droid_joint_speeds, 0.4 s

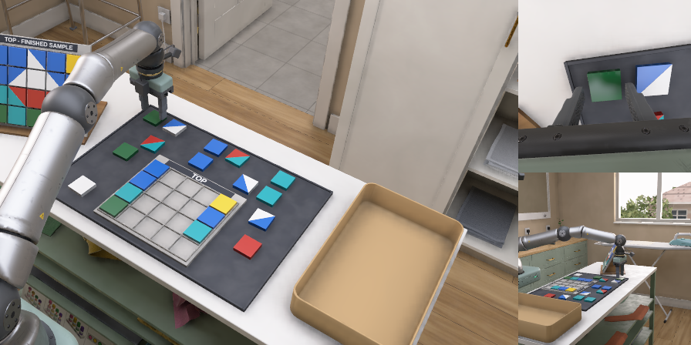R joints -23 69 -11 34 11 77 19, 727 240 899, 1 0 -100, -6 -100 0, 54. Torso joints 508. Base. Camera -135 -557 1818, 63 33 -70, 53 -85 7

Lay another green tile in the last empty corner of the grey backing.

[0.01, 0.02, 0.01, -0.01, 0.00, -0.01, -0.03, 0.51, 0.000, 0.000, 0.000, 0.000]
